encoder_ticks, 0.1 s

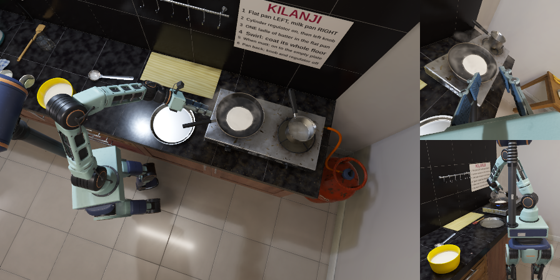R joints -66 22 -25 116 -81 42 -100, 566 224 1126, 83 -26 -50, 13 -77 62, 50. Torso joints 394. Base. Camera 499 -257 2244, 5 28 -96, 98 -18 0
1303,2299,1766,3366,1126,2527,913,50,394,0,0,2048

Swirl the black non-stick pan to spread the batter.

1300,2297,1767,3368,1126,2530,915,50,394,14,-8,2048
